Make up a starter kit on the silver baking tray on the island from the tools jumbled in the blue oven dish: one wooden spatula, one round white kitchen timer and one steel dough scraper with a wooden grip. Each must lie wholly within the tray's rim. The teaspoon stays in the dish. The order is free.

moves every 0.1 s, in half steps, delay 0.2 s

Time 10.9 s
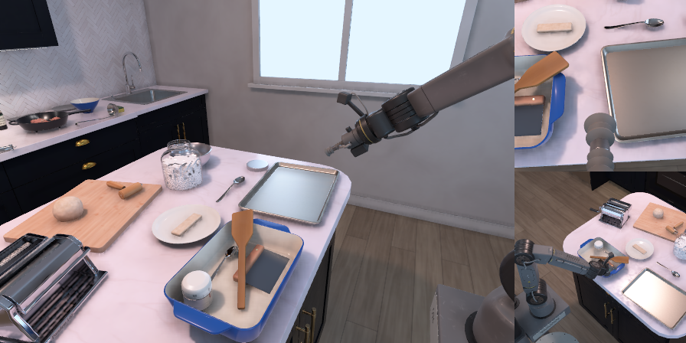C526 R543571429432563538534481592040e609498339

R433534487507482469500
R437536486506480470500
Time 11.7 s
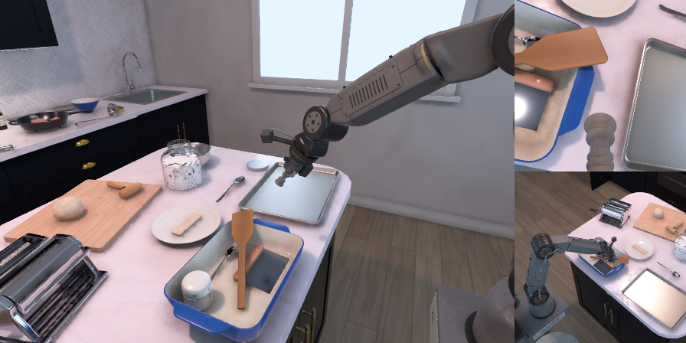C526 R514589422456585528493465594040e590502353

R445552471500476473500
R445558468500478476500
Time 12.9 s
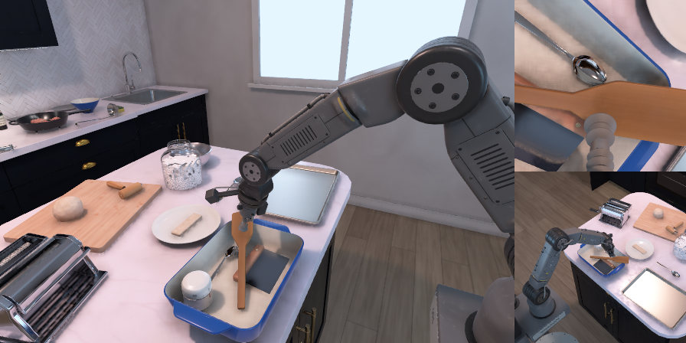C526 R492611409476595520460472587040e563516358

R496518507499502475500
R497518506499504472460
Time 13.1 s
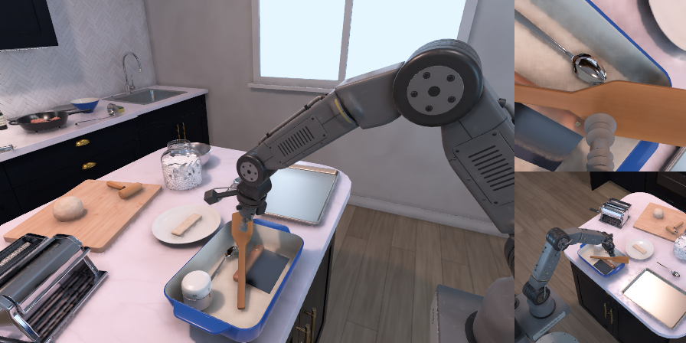C526 R492612410481596520459474587040e562517358

R497522506499502475500
R500524506499502480500
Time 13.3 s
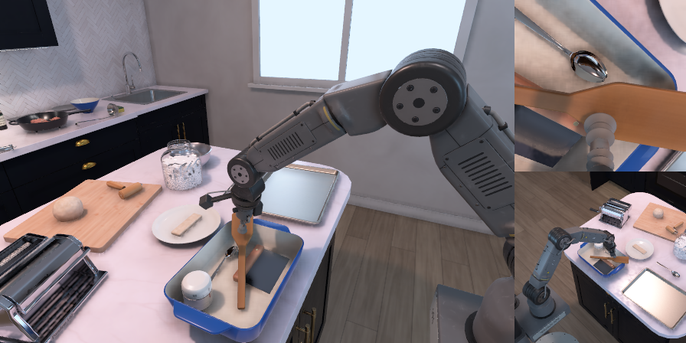C526 R491614411491598519457479588040e558520358

R502520504500502489500
R500516503
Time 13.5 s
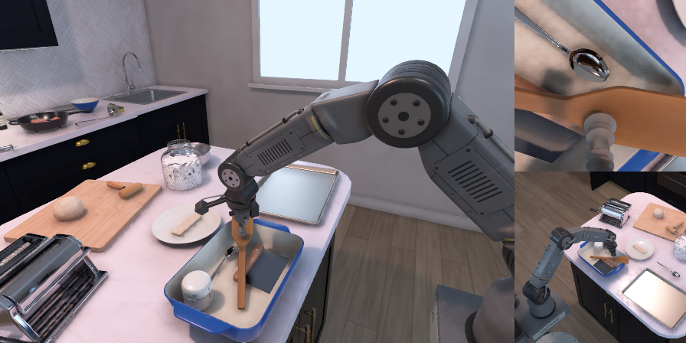C526 R491617411500598519456483588040e554524358

R500510503
hold
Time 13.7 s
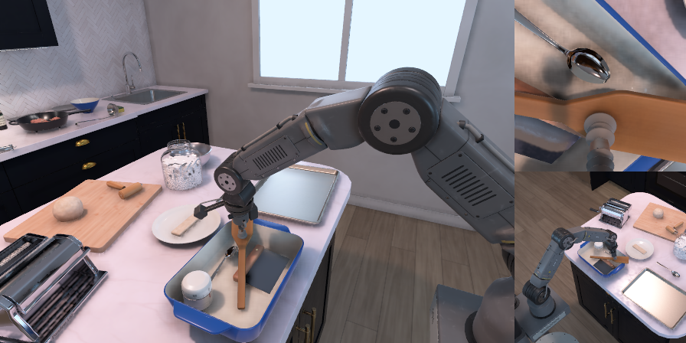C526 R491619412503598519456484589000e552526359

hold
R500492500
R500480500497500500500
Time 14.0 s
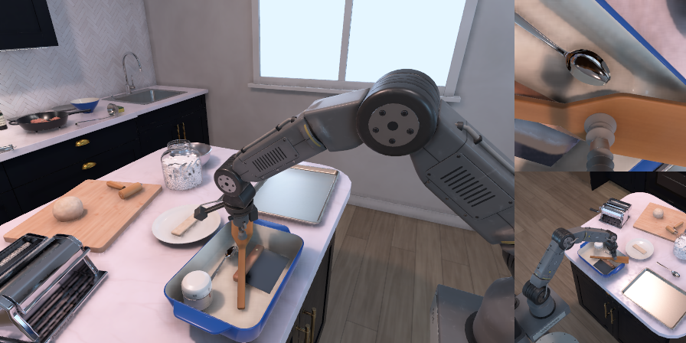C526 R491620412503598519456484589000e551527359

R500466500487500502500
R500460500478500504500
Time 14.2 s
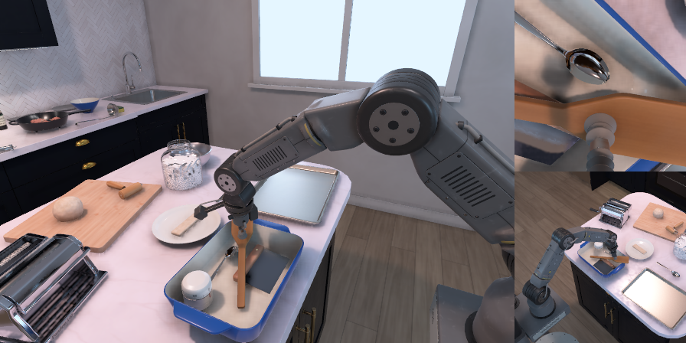C526 R491618412503598519456485589000e551527359

R501460501475500504500
R500464500479500502500
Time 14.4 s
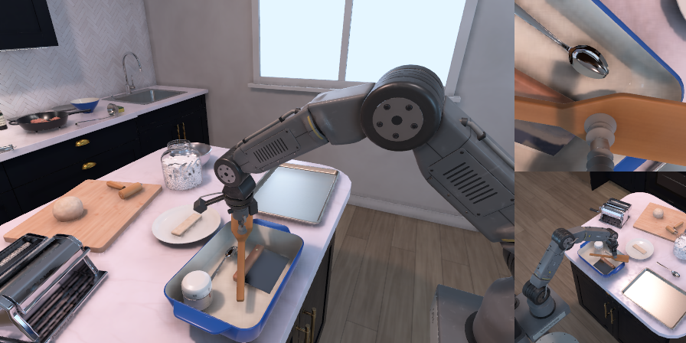C526 R491614412502599513457489589000e553525360

R499480499487500502500
R500494500
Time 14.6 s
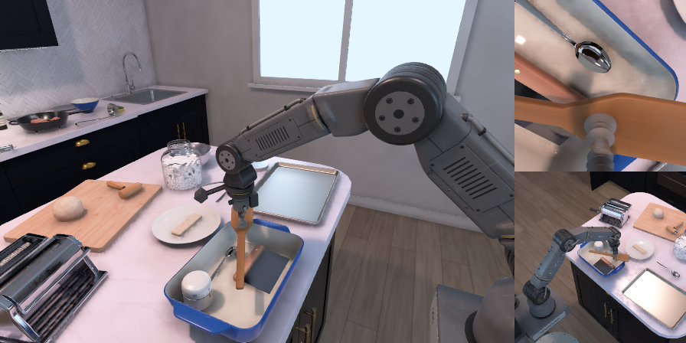C526 R491610412501600504457497590000e555525363

hold
hold
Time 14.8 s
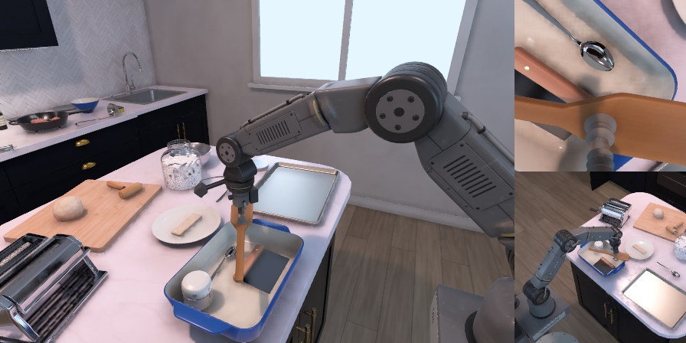C526 R491609412500600500457500590000e556525364

B500499499
B500493490
B500481474
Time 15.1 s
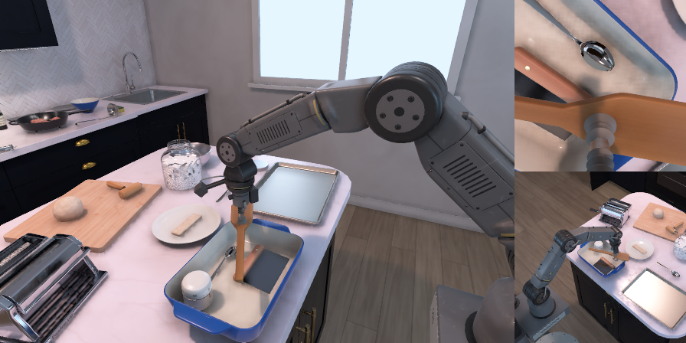C526 R491608412500600500457500590000e556525364

B500468457
B501459444
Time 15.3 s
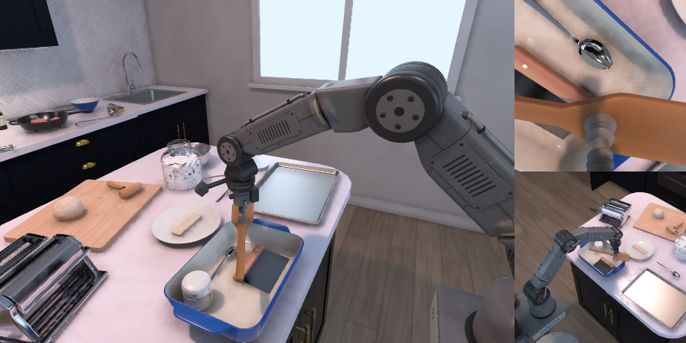C526 R493608414500600500457500590000e557525366

B504455437
B506455438
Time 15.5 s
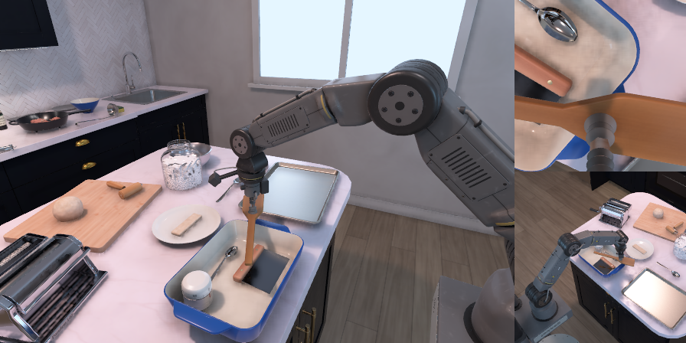C526 R501609428500600500463500593000e563525376

B506461446
B506471458
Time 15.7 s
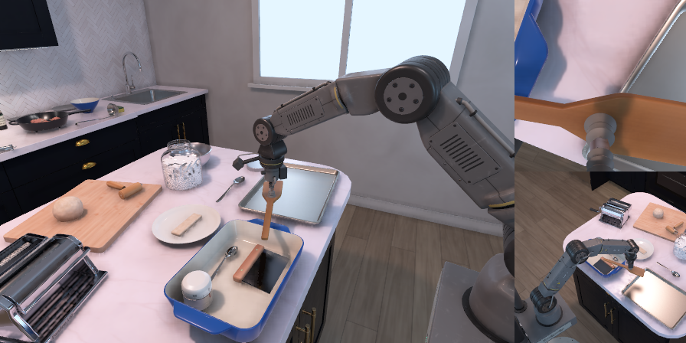C526 R515608448500600500472500596000e571525391

B504484474
hold
